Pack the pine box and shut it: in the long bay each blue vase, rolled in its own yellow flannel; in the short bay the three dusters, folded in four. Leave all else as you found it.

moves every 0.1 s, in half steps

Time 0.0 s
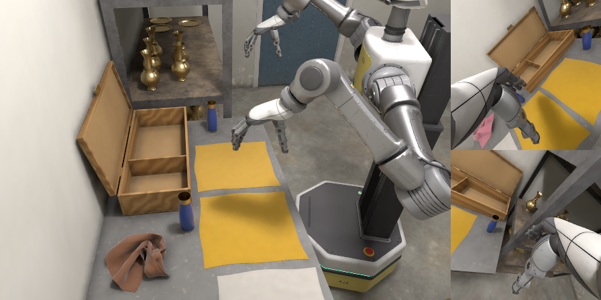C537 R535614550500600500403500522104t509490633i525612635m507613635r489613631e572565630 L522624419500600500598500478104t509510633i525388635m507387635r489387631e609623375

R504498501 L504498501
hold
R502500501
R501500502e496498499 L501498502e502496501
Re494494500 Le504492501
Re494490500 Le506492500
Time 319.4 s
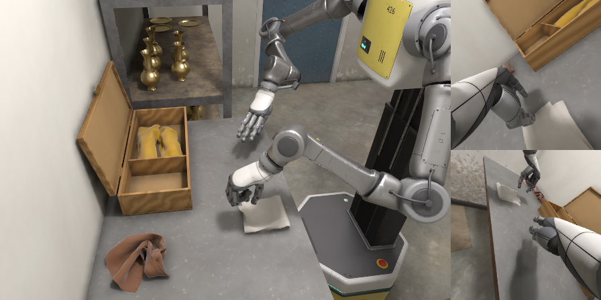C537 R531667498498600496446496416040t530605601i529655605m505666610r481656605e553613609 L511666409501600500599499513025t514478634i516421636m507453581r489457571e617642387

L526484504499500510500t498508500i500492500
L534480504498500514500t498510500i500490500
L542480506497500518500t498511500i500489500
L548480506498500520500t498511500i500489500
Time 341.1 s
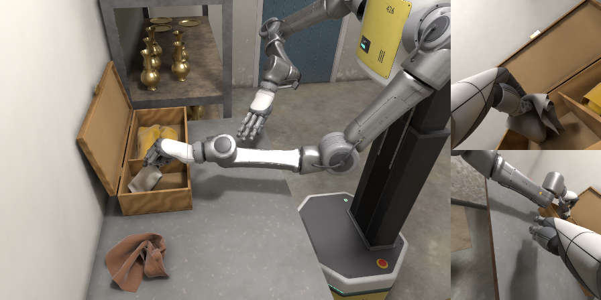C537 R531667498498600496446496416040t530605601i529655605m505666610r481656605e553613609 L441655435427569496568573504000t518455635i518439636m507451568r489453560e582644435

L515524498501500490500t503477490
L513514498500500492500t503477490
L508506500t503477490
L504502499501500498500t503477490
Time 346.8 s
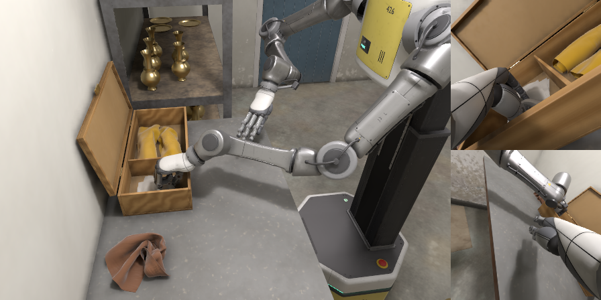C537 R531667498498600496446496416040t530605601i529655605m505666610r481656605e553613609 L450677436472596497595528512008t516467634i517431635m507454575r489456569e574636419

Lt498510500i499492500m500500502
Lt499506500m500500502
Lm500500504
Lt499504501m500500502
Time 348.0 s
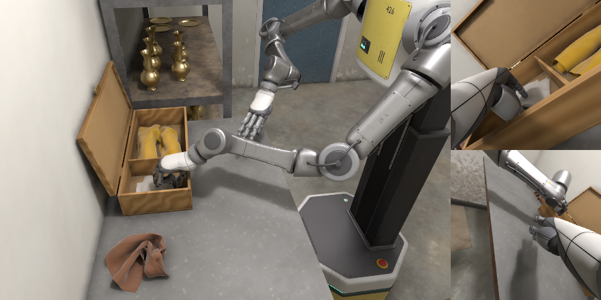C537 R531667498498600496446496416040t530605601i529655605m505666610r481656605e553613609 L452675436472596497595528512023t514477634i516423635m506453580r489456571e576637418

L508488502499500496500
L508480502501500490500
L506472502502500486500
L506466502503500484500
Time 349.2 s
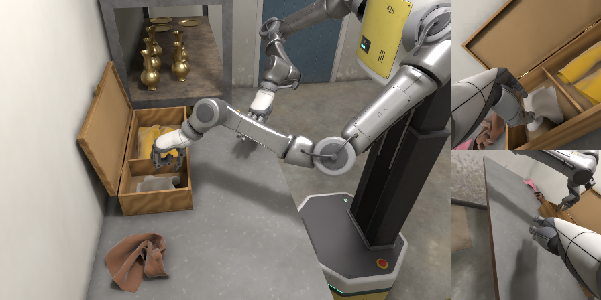C537 R531667498498600496446496416040t530605601i529655605m505666610r481656605e553613609 L455656436486599498598514513021t514475634i516423635m506453580r489456571e569629413

L502466499
L502474499
L501484498
L501490498
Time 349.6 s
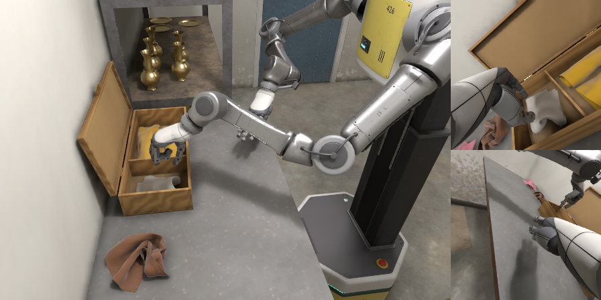C537 R531667498498600496446496416040t530605601i529655605m505666610r481656605e553613609 L454651435487599498598514513021t514475634i516423635m506453580r489456571e568627412

hold
hold
L502502501502500499500t500499500i500499501
L501508504506500495500t501495500i500503501
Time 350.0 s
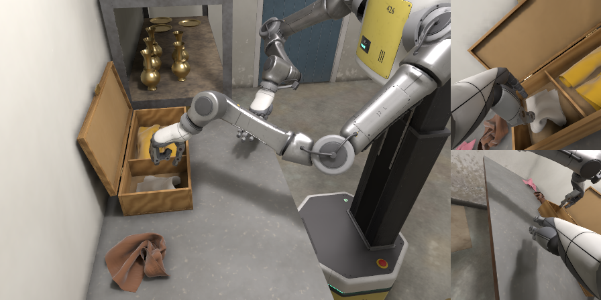C537 R531667498498600496446496416040t530605601i529655605m505666610r481656605e553613609 L454652435487599500598512513022t514475634i516422636m506453580r489456571e567627412

L498514506511500493500i500504500
L495522509515502492500t501495500i500506500
L495528511520502489500t501495500i500507500
L497530511521502487500
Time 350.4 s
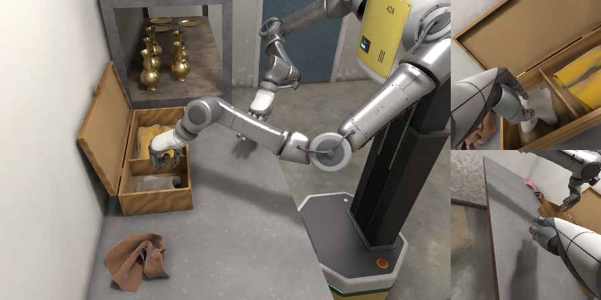C537 R531667498498600496446496416040t530605601i529655605m505666610r481656605e553613609 L453657438495599512599503513012t515468634i517428636m506453580r489456571e566626414

L497532511517500491500t501496500i500506500
L498534512512500495500t501496500i501507500
L500536515509500497500t501496500i501507500
L500534515509500497500t501496500i501507500
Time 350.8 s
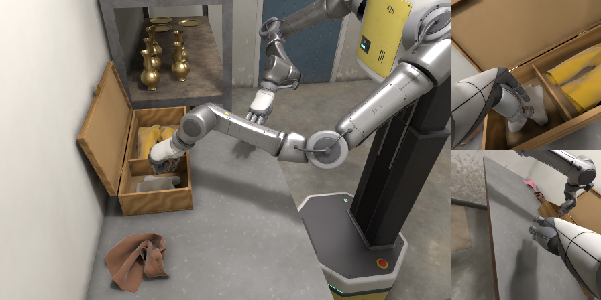C537 R531667498498600496446496416040t530605601i529655605m505666610r481656605e553613609 L453664441499598520599498513004t516464634i517435636m506453581r489456571e565626417

L501534511509498497500t501496500i500507500
L502536509509498497500t501496500i500507500
L502536507505500497500t501496500i501506499
L505534506502500499500t501496500i501504499
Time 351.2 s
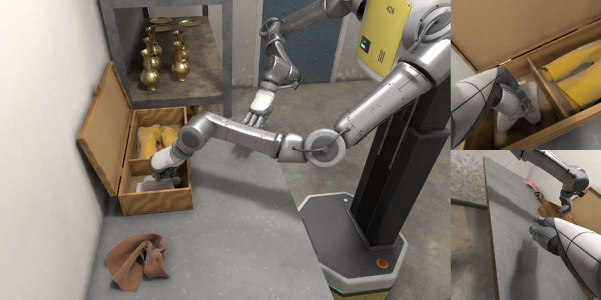C537 R531667498498600496446496416040t530605601i529655605m505666610r481656605e553613609 L452673443502597526599494513000t517459634i518445635m506453581r489456571e564627419

L505532504t501496500i501504499
L506528502t501495500i500503499
L504518501t501494500
L504512501t501494500
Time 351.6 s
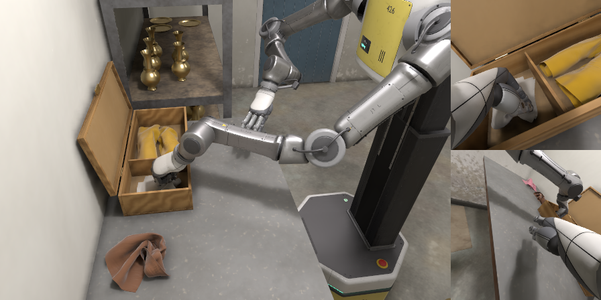C537 R531667498498600496446496416040t530605601i529655605m505666610r481656605e553613609 L453677444502596526599494513000t517458635i518446635m506453581r489456571e565628421

Lt501493499i500499500
Lt501488496i501508497m500500498r500500499
Lt502481492i503517493m501500496r500500497
Lt503475489i504523490
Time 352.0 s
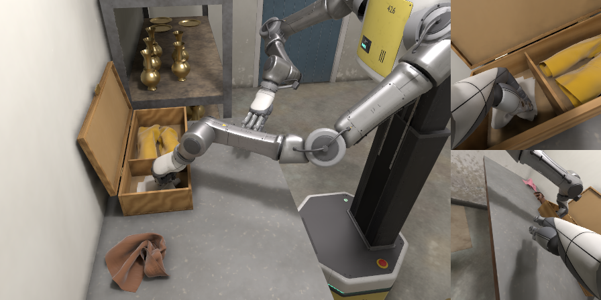C537 R531667498498600496446496416040t530605601i529655605m505666610r481656605e553613609 L453677444502596526599495513000t517456635i519446635m507452578r489456569e565628421

Lt503475490m500500497r500500497
Lt503475490m500500497r500500497
Lt503475490m500500497r500500497
Lt503475490m500500497r500500497
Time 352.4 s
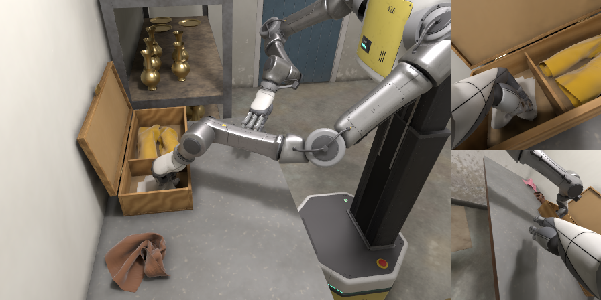C537 R531667498498600496446496416040t530605601i529655605m505666610r481656605e553613609 L453678444502596526599494513000t517456635i519446635m507452575r489456566e565628421

Lt503475490m500500497r500499497
Lt503475490m500500497r500499497
L502506501t503475490m500500497r500499497
L502504501t503475490m500500497r500499498
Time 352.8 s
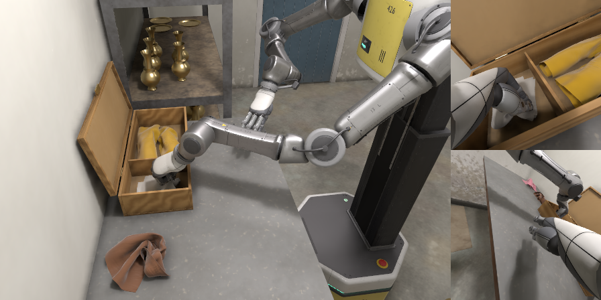C537 R531667498498600496446496416040t530605601i529655605m505666610r481656605e553613609 L453677444502596526599494513000t517456635i519446635m507452571r489455562e564628421

L503504503t503475490m500500497
L503502505t503475490m500499498r500499499
L502500509t503475490r499499499
L498500514t503475490m500499499
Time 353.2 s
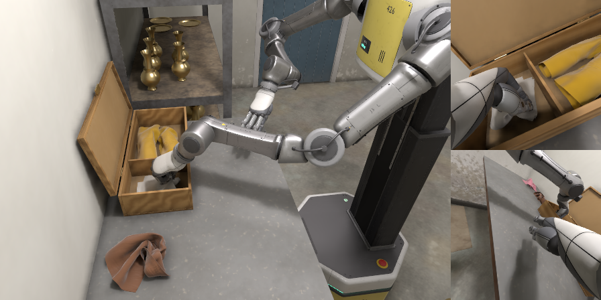C537 R531667498498600496446496416040t530605601i529655605m505666610r481656605e553613609 L452677445502596526599494513000t517456635i519446635m507451568r489454560e564628422

L497500518t503475490
L497500518t503475490
L499500516t503475490
L499500516t503475490
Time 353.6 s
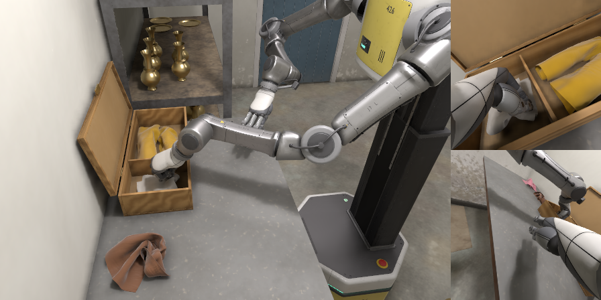C537 R531667498498600496446496416040t530605601i529655605m505666610r481656605e553613609 L451677448502596526599494513000t517456635i519446635m507451567r488454560e563627424

L498500514t503475490
L499500510t503475490
Lt503475490
Lt503475490
Lt503475490
Lt503475490
L502498499t503475490
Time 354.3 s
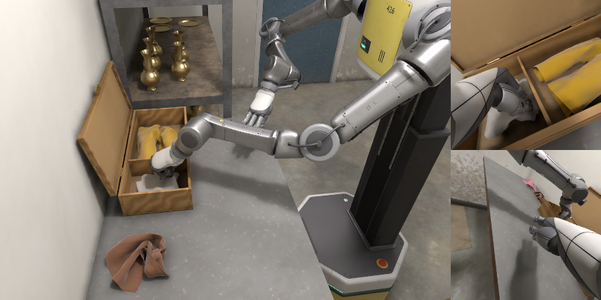C537 R531667498498600496446496416040t530605601i529655605m505666610r481656605e553613609 L451677450502596526599494513000t517456635i519446635m507451567r488454560e562627425

L502492501t503475490
L504486501t503475490
L505470497t503475490
L506454494499502502500t503475490
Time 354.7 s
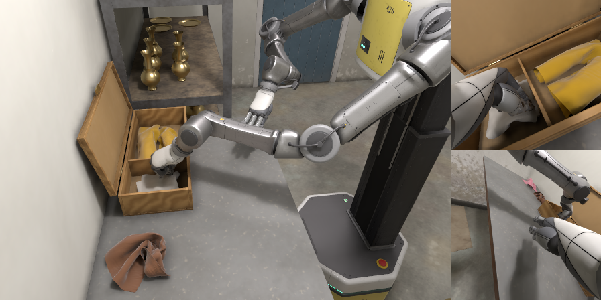C537 R531667498498600496446496416040t530605601i529655605m505666610r481656605e553613609 L451675450502596526599494513000t517456635i519446635m507451567r488454560e563627424

L508442488494502505500t503475490
L509438484488500507500t503475490
L511436478485500508500t503475490
L512438474485500508500t500498499i499499500m500501504r501501504
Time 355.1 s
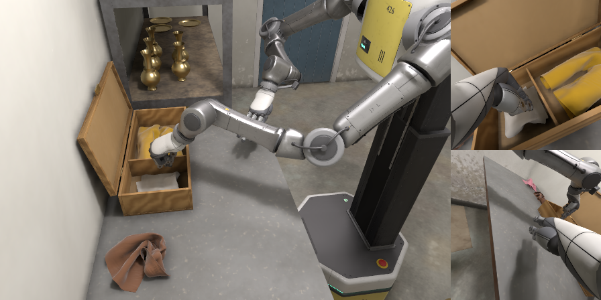C537 R531667498498600496446496416040t530605601i529655605m505666610r481656605e553613609 L452662446497598519599500513000t517456635i519446635m507451567r488454560e564627420

L511444470486500506500m500502508r501502506
L511450470486500506500t501493498i500505499m500502508r501502507
L510460474488500505500t502491497i501507498m500500501r500500501
L508476481493500502500t501494498i501505498m500499499
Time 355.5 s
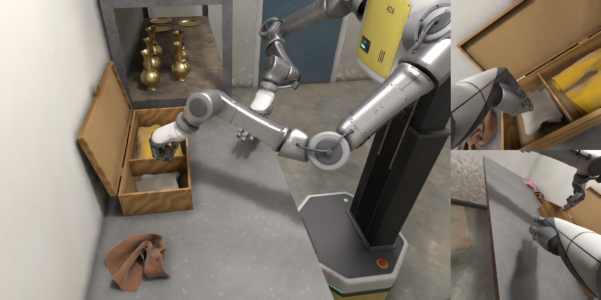C537 R531667498498600496446496416040t530605601i529655605m505666610r481656605e553613609 L454651440493599509599506513000t517456635i518444636m507453575r489456567e565626415

L505486491t501496498i501503499m500499500r500500499
L503494497t500497499i500501500m500500503r500501502
L502498499499500502500t501498499i500498500m500501504r500501504
Lm500501504r500501504
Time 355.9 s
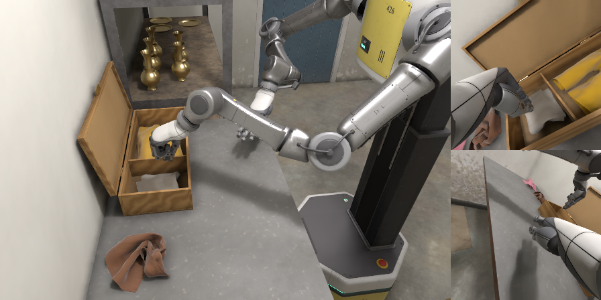C537 R531667498498600496446496416040t530605601i529655605m505666610r481656605e553613609 L454650439492599508599507513000t517458635i518445635m507453576r489456567e565626414

Lt501496499i500500499r500500503
Lt501496499i500499500m500500502r500500502
hold
Lt501496499
Lm500500501r500500501
Li500498501
hold
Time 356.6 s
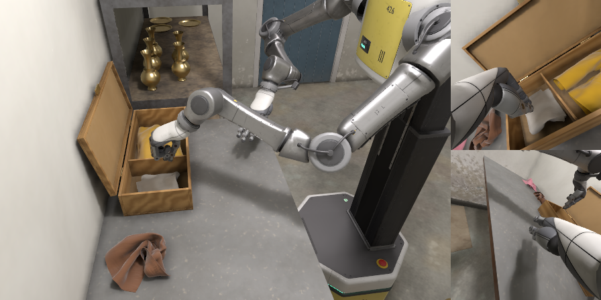C537 R531667498498600496446496416040t530605601i529655605m505666610r481656605e553613609 L454650439492599508599507513000t517459635i519446635m507453580r489456571e566626414

hold
Lt501493498i500503499m500500499r500500499
L502496499m500500497r500500497
L507496490
L513494479498498499500t501495498i500502499m500500497r500500497
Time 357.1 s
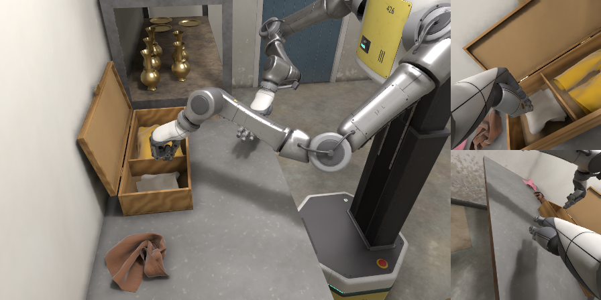C537 R531667498498600496446496416040t530605601i529655605m505666610r481656605e553613609 L454650438492599508599507513000t517457635i518445636m507453578r489456569e566626413

L521492458497494497500t501496498i501501499r500500499
L531488440497492497500t500497499i500499500m500499500
L539490426497490497500m500500502r500500502
L541490419495490496500t501496499i500499500e527500452
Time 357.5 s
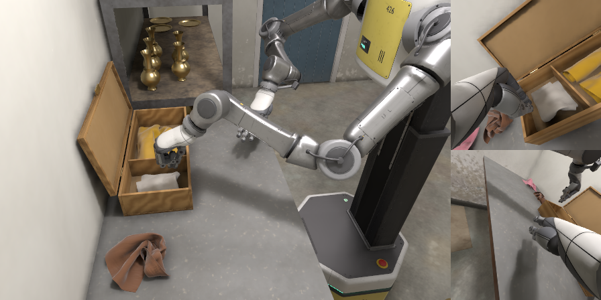C537 R531667498498600496446496416040t530605601i529655605m505666610r481656605e553613609 L461648426493600505598506518000t517459635i519446635m507453577r489456568e570628407

L543492415495488496500i500498500
L543492415495488496500t501496499m500500501r500500501
L544496417495488494500
L544496417495490494500
